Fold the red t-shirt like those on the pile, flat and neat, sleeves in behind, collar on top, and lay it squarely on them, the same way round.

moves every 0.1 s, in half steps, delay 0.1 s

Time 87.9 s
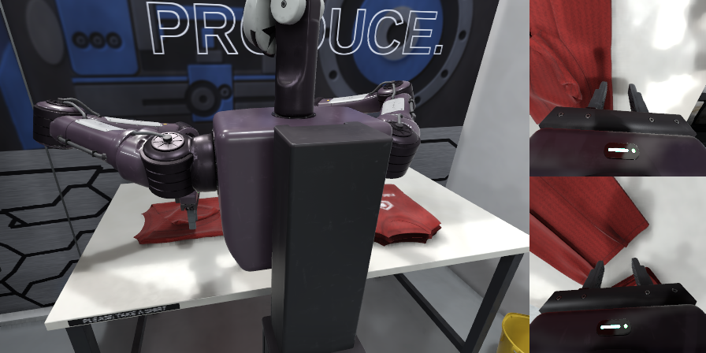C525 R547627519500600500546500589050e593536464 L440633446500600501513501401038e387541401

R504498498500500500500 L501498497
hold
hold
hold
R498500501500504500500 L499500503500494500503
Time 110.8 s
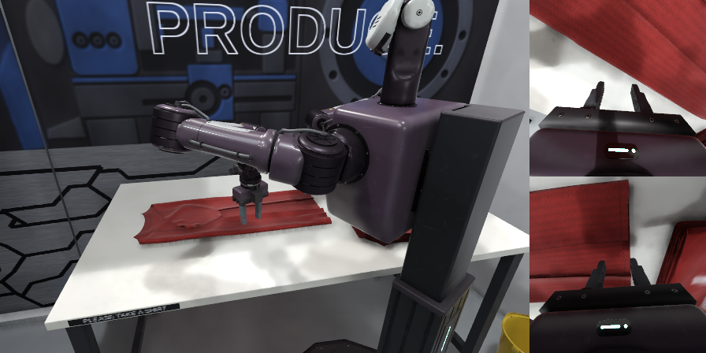C525 R544637510500600500598500521044e613545521 L486635455500600500578500563048e451541396

R499498489500504500500 B501491508
R500498491 B501491508
R500500491500502500500 B500491508
R501500493500502500500 B500492507
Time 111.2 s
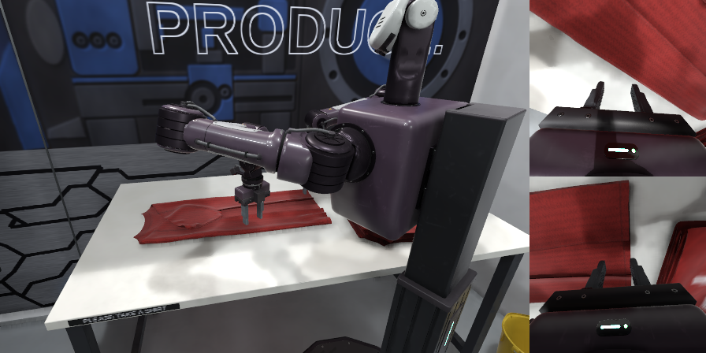C525 R544637510500600500598500521044e612545525 L488635456500600500576500565048e454541395

R501498493500502500500 B500493506
R501498493500502500500 B500494506
R501498493500502500500 B500495505
R501498493500502500500 B500496504
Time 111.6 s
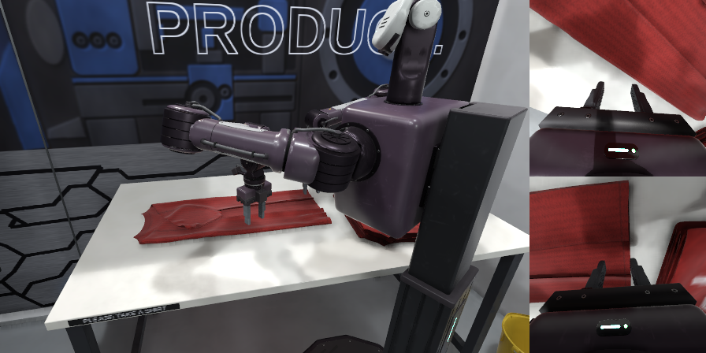C525 R544637510500600500598500522044e612546527 L489635456500600500575500566048e457541395

R500498496500502500500 B500496504
R500498496
B500498502
R501500497
